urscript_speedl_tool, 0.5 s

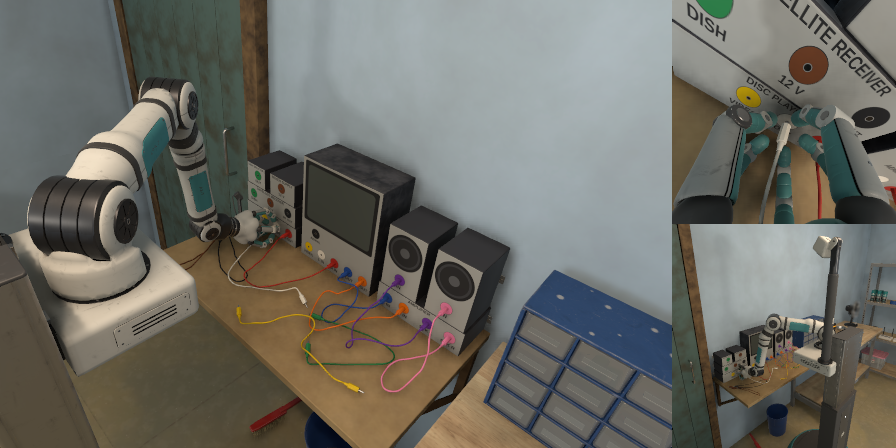R -163 806 1180, 62 42 66, 60 28 -75, 38, tips 0 -27 147, 26 -9 146, 16 22 146, -16 22 147, -27 -8 146. Base. Camera 853, 4 55 83, 100 -7 0

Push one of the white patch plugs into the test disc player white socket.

speedl(in_tool([-0.001, 0.000, 0.002, 0.00, 0.00, 0.00]), a=5)
rq_move(213)
set_thumb([0.000, 0.009, 0.001])
set_index([-0.001, 0.001, 0.003])
set_middle([-0.002, -0.001, 0.003])
set_ring([0.003, -0.006, 0.002])
set_little([0.002, -0.001, 0.003])
set_base([0.000, 0.000, 0.000])
